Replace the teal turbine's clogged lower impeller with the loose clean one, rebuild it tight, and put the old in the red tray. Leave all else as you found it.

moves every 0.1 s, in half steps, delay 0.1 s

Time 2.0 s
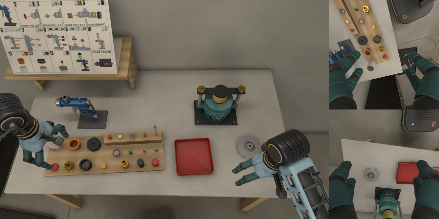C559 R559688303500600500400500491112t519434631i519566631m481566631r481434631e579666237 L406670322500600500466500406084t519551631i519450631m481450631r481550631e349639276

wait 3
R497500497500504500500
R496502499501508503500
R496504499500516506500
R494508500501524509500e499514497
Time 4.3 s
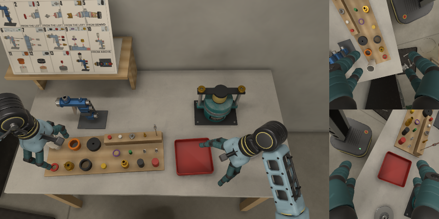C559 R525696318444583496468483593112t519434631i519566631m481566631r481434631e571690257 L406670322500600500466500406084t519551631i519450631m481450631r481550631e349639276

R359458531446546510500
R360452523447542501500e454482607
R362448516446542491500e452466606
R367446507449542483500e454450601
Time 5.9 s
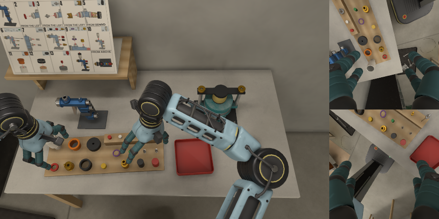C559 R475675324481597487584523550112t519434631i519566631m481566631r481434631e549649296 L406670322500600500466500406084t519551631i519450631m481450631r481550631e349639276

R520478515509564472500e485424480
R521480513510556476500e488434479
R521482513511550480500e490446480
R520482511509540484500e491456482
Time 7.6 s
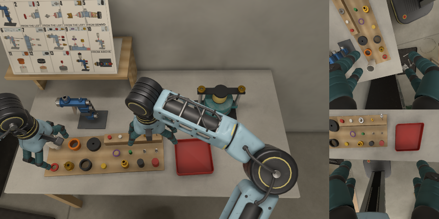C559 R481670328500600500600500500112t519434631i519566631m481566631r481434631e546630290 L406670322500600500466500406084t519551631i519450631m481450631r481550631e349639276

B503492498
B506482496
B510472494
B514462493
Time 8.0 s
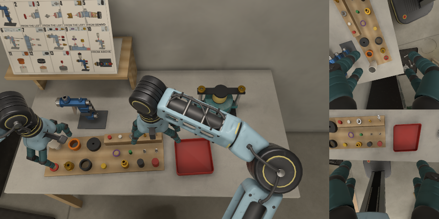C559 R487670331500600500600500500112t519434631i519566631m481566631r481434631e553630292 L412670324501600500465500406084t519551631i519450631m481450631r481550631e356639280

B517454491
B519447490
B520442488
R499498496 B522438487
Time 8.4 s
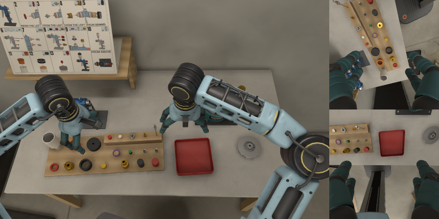C559 R511670340500600500600500497112t519434631i519566631m481566631r481434631e575630299 L436670336500600500462500407084t519551631i519450631m481450631r481550631e378639292

B523434487
B524432487
L503498499 B524432486
B523434486
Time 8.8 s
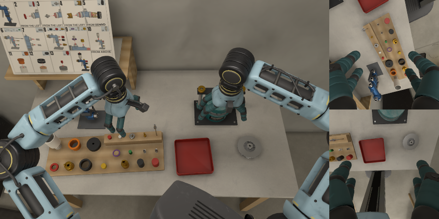C559 R543670349500600500600500493112t519434631i519566631m481566631r481434631e605630306 L468670348500600500459500409084t519551631i519450631m481450631r481550631e408639307

B522437487
B521442489
B519447489
B516454491
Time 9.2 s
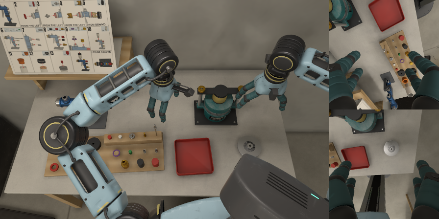C559 R569670356499600500599501490112t519434631i519566631m481566631r481434631e626630310 L494670357500600500456500410084t519551631i519450631m481450631r481550631e429639317

B513462492
B511471494
B507481496
B504490498
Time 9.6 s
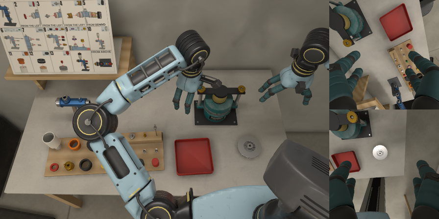C559 R586670360499600500599501488112t519434631i519566631m481566631r481434631e644630314 L511670363500600500454500411085t519551631i519450631m481450631r481550631e447639325

hold
hold
hold
hold
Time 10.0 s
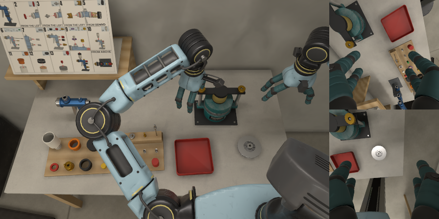C559 R587670360500600500599500487112t519434631i519566631m481566631r481434631e647630314 L512670364500600500454500411085t519551631i519450631m481450631r481550631e450639326

hold
R487506513500506500500t500508500i500492500m500492500r500508500 L508508515t500492500i500509500m500509500r500491500
R470518528500514500500t500512500i500488500m500488500r500512500 L511524535500502500500t500488500i500512500m500512500r500488500
R438550560500528500500t500511500i500489500m500489500r500511500 L522558575500504500500t500488500i500512500m500512500r500488500
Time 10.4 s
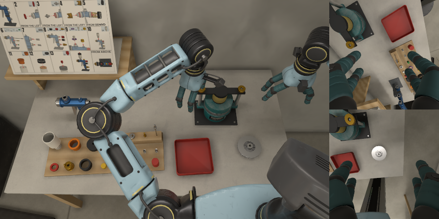C559 R586671362500600500599500485103t519441632i519560632m481560632r481440632e645630315 L513671365500600500454500411072t519544631i519456631m481456631r481545631e451639327

R414586589500542500500t500511499i500489499m500489499r500511499 L531594609500506500500t500489500i500512500m500512500r500488500
R394614610500552500500t500511500i500489500m500489500r500511500 L541614636500508500500t500488500i500512500m500512500r500488500
R388624617502556501500t500511500i500489500m500489500r500511500 L542618642502508501500t500495499i500508499m500508499r500492499
R402606598504548501500t500512500i500488500m500488500r500512500 L536598621t500482496i500527493m500527493r500473493
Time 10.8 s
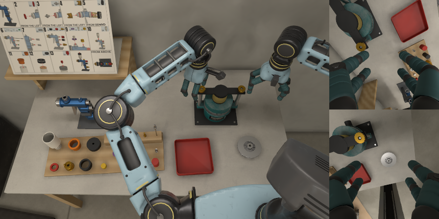C559 R572685378500600498592499462076t519455631i519547631m481547631r481453631e630634327 L519686384500600498451498413046t519531631i519469631m481469631r481532631e462645335

R426578570504536501500t500512500i500489500m500489500r500511500 L527572589504504499500t500495499i500507499m500507499r500493499
R455544540t500512500i500489500m500489500r500511500 L517540550t500481495i500526492m500526492r500474492
Rt500510500i500488500m500488500r500512500 L510518522504502499500t500506502i500491503m500491503r500509503
R492508506504504501500t500505500i500495500m500495500r500505500e484500503 Lt500507502
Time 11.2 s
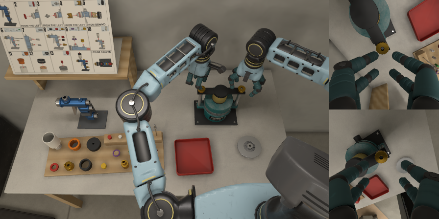C559 R563695387500600499586500448049t519469631i519534631m481534631r481466631e618639333 L522695395500600499449499414014t519517628i519487627m481487627r481513627e471649339

R497502501t500503500i500495500m500495500r500505500
Rt500504499i500495499m500495499r500505499
Rt500511497i500484496m500484496r500516496
Rt500504499i500494499m500494499r500506499
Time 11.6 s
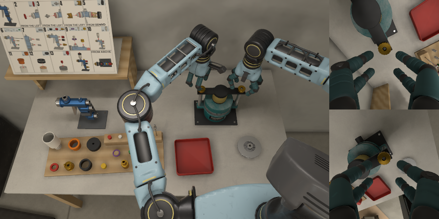C559 R563695387500600500585500448040t519473631i519529631m481529631r481471631e617638333 L523695396500600500449500414038t519528631i519473631m481473631r481527631e471649339

Rt500497501i500501501m500501501r500499501 Li500499500m500499500
hold
Ri500505501m500505501r500495501
L501498496
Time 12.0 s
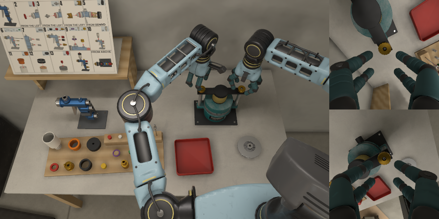C559 R563695388499600500585500448039t519472631i519527631m481527631r481473631e617638333 L523695396500600500449500414040t519528631i519472631m481472631r481527631e471649339

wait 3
R501508496500498500500 L499508497500504500500
R502520494501494498500 L499520497500506500500
R504536493501488498500 L499536497500508500500
R504546493500482500500 L499546497500508500500
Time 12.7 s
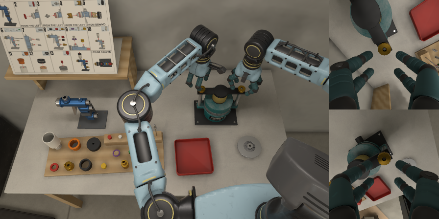C559 R563696387500600500586500448040t519472631i519528631m481528631r481472631e617639333 L523696395500600500448500415040t519528631i519472631m481472631r481527631e471650339

R504544495500482500500 L499544496
R501534496500486500500 L501534496500504500500
R501520496 L501520498
hold
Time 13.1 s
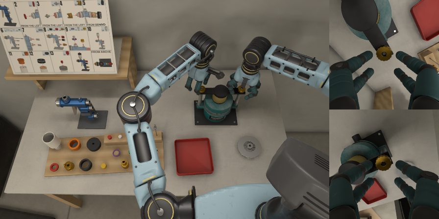C559 R563704387500600500590500456040t519472631i519528631m481528631r481472631e619642334 L523703395500600500445500417040t519528631i519472631m481472631r481527631e470653340

R501504498500498500500
Rt500506500i500494500m500494500r500506500 Lt500494500i500506500m500506500r500494500
Rt500512500i500488500m500488500r500512500 Lt500488500i500512500m500512500r500488500
Rt500512500i500488500m500488500r500512500 L501500498t500488500i500512500m500512500r500488500
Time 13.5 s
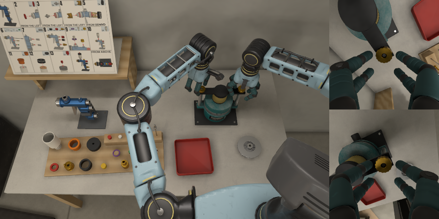C559 R563704387500600500591500458035t519475631i519526631m481526631r481474631e618642334 L522704396500600500445500417035t519525631i519474631m481474631r481525631e470653340

Rt500503499i500495499m500495499r500505499 Lt500497499i500505499m500505499r500495499
R501500496t500509496i500486495m500488495r500512495 Lt500491496i500515494m500513494r500487494
Rt500517492i500474487m500477488r500523488 Lt500483492i500528487m500523488r500477488
Rt500522489i500468482m500473484r500527484 Lt500478490i500533482m500528484r500472484
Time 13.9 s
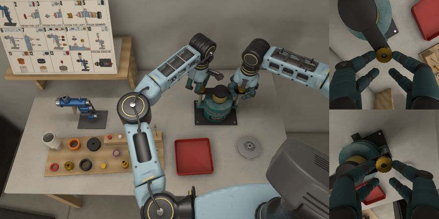C559 R563705387500600500591500458025t519479631i519520631m481516630r481484630e618642334 L522704396500600500445500417024t519520631i519480631m481484630r481515630e470653340

Rt500521490i500469483m500481488r500519488 Li500532483m500519489r500481489
Rt500524490i500466482m500482490r500518490 Lt500477490i500534482m500518490r500482490
hold
hold
R510498495500450500500t500527488i500463479m500479487r500521487 L497498489500450500500t500474488i500538478m500522486r500478486e498490499
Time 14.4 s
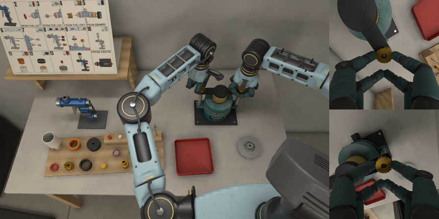C559 R563705387500600500591500458022t519481630i519519630m481505626r481495626e618643334 L522705396500600500445500417022t519519630i519481631m481495626r481505626e470653340

R516498495500402500500t500527487i500462477m500478485r500522485 L496498482500402500500i500538477m500523485r500478485e487488494
R525498496500360500500 L496498473500360500500i500539477r500477485e485490495
R527498501500342500500 L499498472500342500500
R526498504500336500500e516518501 L505498472500336500500
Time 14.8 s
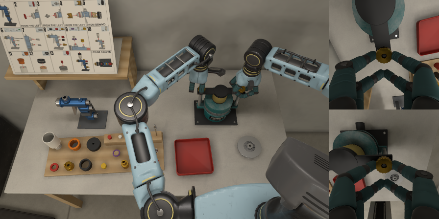C559 R566705387500600500599500515022t519481630i519519630m481505626r481495626e621644334 L522705393500600500500500400022t518519630i519481631m481495626r481505626e467652339

R524498510500334500500e510516501 L511498472500334500500
R520498515500334500500e503516503 L516498476500332500500
R517498518500334500500e496516505 L520498479500332500500
R512498521500332500500e489516507 L524498485500332500500
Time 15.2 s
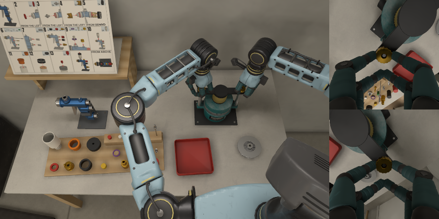C559 R569705389500600500551500586022t519481630i519519630m481505626r481495626e623646334 L523704389500600500577500436022t518519630i519481631m481495626r481505626e466650338

R507498523500332500500 L525498489500332500500
R501498523500332500500 L527498494500332500500
R495498522500332500500 L527498501500332500500
R489498520500332500500e465514511 L525498506501334498500
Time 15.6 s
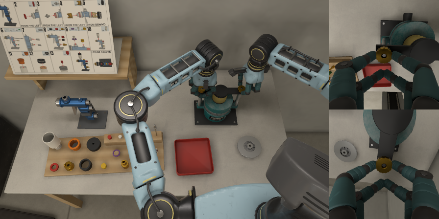C559 R570705393500600500466500594022t519481630i519519630m481505626r481495626e621649335 L527704388499600500598501520022t518519630i519481631m481495626r481505626e469649339

R484498516500332500500e463510509 L522498509501334498500
R481498513500332500500e462508506 L518498514500334500500e532488506
R477498507500332500500e464510507 L515498520500332500500
R477496501500334500500e468510506 L510498522500332500500
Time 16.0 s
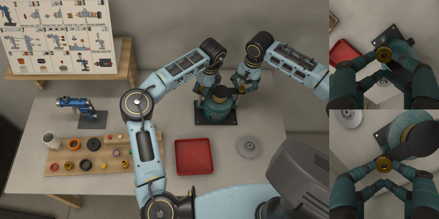C559 R567705396500600500406500533022t519481630i519519630m481505626r481495626e616651336 L530704391500600500547500588022t518519630i519481631m481495626r481505626e473648339

R476496496500334500500e473510504 L503498522502332501500
R476498490500332500500e480508502 L497498522502332501500
R478498484500332500500e484506503 L493498521502332501500
R482498479500332500500e493506502 L487498519500332500500
